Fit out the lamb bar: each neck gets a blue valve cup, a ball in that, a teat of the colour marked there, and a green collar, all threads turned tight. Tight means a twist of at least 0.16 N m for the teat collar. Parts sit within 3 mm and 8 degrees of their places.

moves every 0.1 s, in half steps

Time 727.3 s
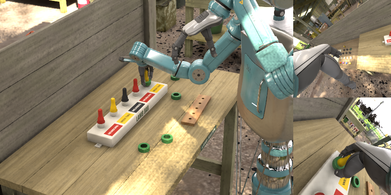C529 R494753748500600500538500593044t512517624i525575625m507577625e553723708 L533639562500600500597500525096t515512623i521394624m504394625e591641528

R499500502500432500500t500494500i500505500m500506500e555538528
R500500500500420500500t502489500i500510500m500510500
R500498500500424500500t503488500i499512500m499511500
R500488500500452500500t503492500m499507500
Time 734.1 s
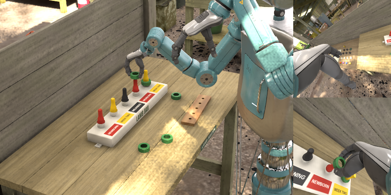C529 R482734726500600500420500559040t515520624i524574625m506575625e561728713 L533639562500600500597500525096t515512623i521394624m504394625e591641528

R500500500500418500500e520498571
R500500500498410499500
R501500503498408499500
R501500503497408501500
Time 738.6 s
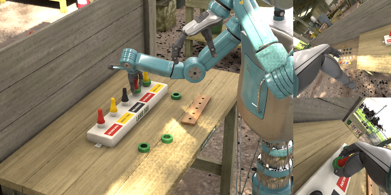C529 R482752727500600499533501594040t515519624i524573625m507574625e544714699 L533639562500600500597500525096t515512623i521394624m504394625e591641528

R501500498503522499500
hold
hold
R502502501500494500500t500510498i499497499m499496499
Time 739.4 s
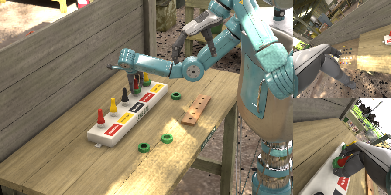C529 R482752726500600500537500593043t517517624i524575625m506575625e545715698 L533639562500600500597500525096t515512623i521394624m504394625e591641528

R500500500500406500500t499498500i500502500m500503500
R502500501500390500500t499496500i500504500m500504500
R500500500498388499500
R499500502500388500500m500502500e569538588
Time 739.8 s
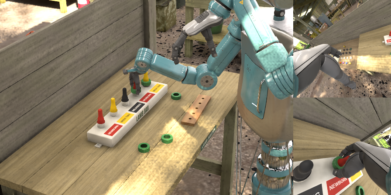C529 R482752726500600500463500593050t516514624i524578625m506579625e560729706 L533639562500600500597500525096t515512623i521394624m504394625e591641528

R500500500500388500500e561522607
R500500500498388499500i500501500
R500500500498388499500
R499500502497388501500
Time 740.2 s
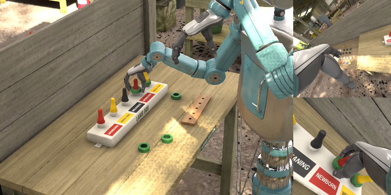C529 R483752726501600501406500535052t516513624i524580625m506580625e572731727 L533639562500600500597500525096t515512623i521394624m504394625e591641528

R499500502497388501500
R498498504498388499500
R497498503498388499500
R497498503498390499500e451446544
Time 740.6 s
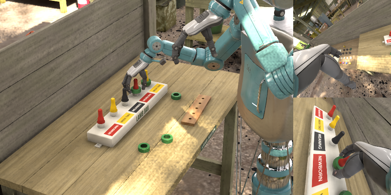C529 R483752726500600501412501453052t516513624i524580625m506580625e571722745 L533639562500600500597500525096t515512623i521394624m504394625e591641528

R498498504498390499500
R498498504498388499500
R498498504498396499500
R499496502497434501500
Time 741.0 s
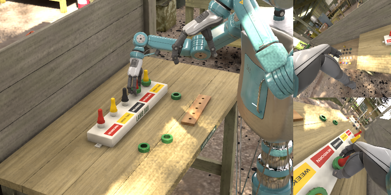C529 R482752726500600501464501407052t516513624i524580625m506580625e555710747 L533639562500600500597500525096t515512623i521394624m504394625e591641528

hold
R500500500500496500500
hold
hold
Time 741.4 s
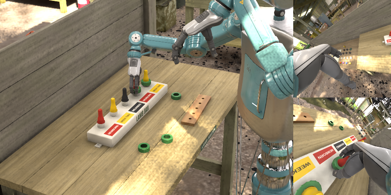C529 R482751726500600500483500401052t516513624i524580625m506580625e552708746 L533639562500600500597500525096t515512623i521394624m504394625e591641528

hold
hold
R500500500500504500500t500505500i499495500m500495500
R500500500500506500500
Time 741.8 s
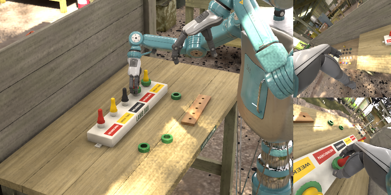C529 R482752726500600500481500402048t516515624i524577625m506578625e553708746 L533639562500600500597500525096t515512623i521394624m504394625e591641528

R500500500500506500500t500505500i500495500m500495500
R500500500500508500500t499505500i500496500m500495500
R500500500500516500500t500501500i500500501m500499500
R500500500500530500500t500506499i499498500m500498499
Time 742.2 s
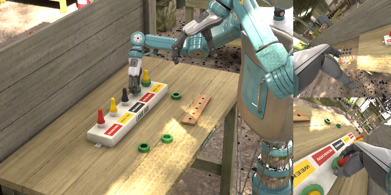C529 R482752726500600500475500403042t515517625i524575625m506574626e555709746 L533639562500600500597500525096t515512623i521394624m504394625e591641528

R500502500502562501500t502511498i499496499m500496498e551538509
R500502500500594500500t502513498i499495499m500495499
R502500501500608500500t502514498i500493499m500493499
R501500498500612500500e561552478
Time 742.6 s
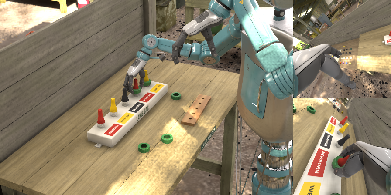C529 R482752727501600501418501443040t515519624i524575625m507574625e568718748 L533639562500600500597500525096t515512623i521394624m504394625e591641528

R501500498499612502500
R501500498499612502500
R499502497500614500500
R499502497500614500500
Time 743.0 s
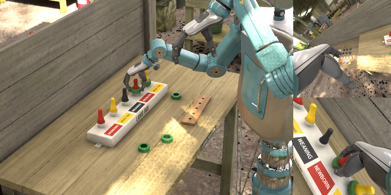C529 R482752727500600500403500523040t515519624i524574625m507573625e573728736 L533639562500600500597500525096t515512623i521394624m504394625e591641528

R499500497500614500500
R499502497501612498500
R498502499501612498500
R498500499501614498500
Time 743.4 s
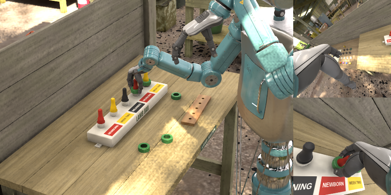C529 R483752727500600499451501587040t515518624i524573625m507573625e565730716 L533639562500600500597500525096t515512623i521394624m504394625e591641528

R499500497501614498500t503514497i499494499
R499500497501612498500
R498500499501612498500
R498500499501606498500e419418455
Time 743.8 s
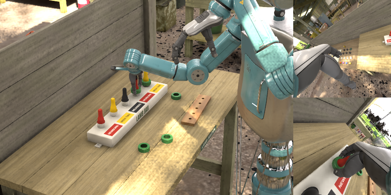C529 R483752727499600499532501595040t515518624i524573625m507572625e549720701 L533639562500600500597500525096t515512623i521394624m504394625e591641528

R497500497503566499500
R497500497501524498500
hold
Rt504514498
Rt503511499i499496500m500496499
